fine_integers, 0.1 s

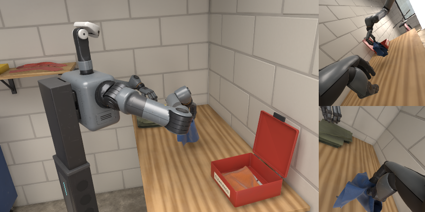R 539 -190 225, 2 1 -100, 92 40 2, 0, tips 15 33 123, 23 47 124, 6 49 125, -13 48 121. L 567 212 204, 5 -35 -94, -13 93 -35, 25, tips 17 -26 123, 25 -67 124, 6 -67 124, -14 -67 121. Base. Camera -415 -1124 844, 58 73 -37, 77 -64 -6
53908,-18972,22487,17109,26186,294,0,1487,3324,12342,2348,4717,12382,560,4865,12504,-1264,4792,12126,56714,21182,20406,-2197,30599,-5548,2463,1738,-2610,12326,2537,-6732,12442,560,-6716,12440,-1439,-6732,12129,0,0,0

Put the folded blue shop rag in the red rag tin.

54394,-15996,21146,16121,26661,535,0,2259,7372,10200,2163,2490,11134,560,3579,11757,-1266,4818,12124,56706,21200,20409,-2195,30599,-5560,2487,1722,-2571,12364,2514,-6790,12452,560,-6699,12434,-1485,-6734,12127,-1,-1,1
